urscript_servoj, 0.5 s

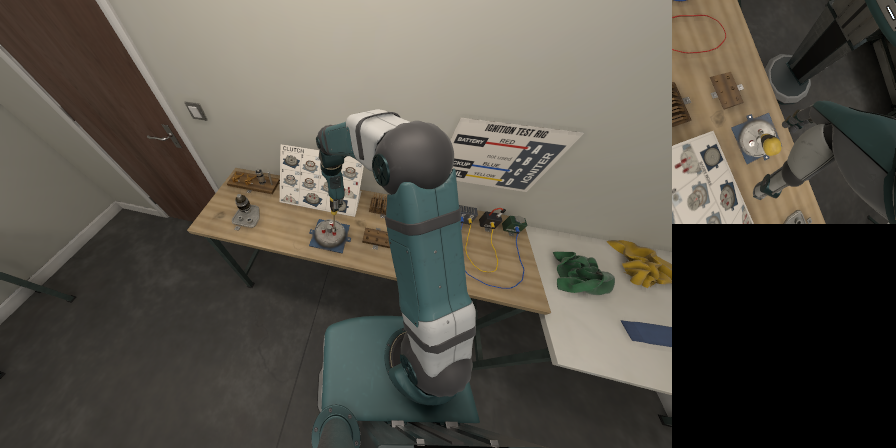R joints -22 32 92 57 -171, 585 190 337, 59 14 -80, -78 -18 -60, 95, tips 16 -8 124, 23 101 125, 6 103 125. Torso joints 833. Base. Head 1 54. Camera 13 174 925, 59 1 -81, 2 -100 0
servoj([-0.3833, 0.5524, 1.5994, 0.9888, -2.9901])
rq_move(3)
set_thumb([0.016, -0.008, 0.124])
set_index([0.023, 0.101, 0.125])
set_middle([0.006, 0.103, 0.125])
set_torso([0.833])
set_base([0.000, 0.000, 0.0000])
set_head([0.0170, 0.9425])

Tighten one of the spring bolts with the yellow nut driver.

servoj([-0.3808, 0.6176, 1.6250, 0.8979, -2.9926])
rq_move(80)
set_thumb([0.016, 0.007, 0.125])
set_index([0.024, 0.087, 0.125])
set_middle([0.006, 0.089, 0.125])
set_base([0.000, 0.000, 0.0001])
set_head([0.0148, 0.9413])
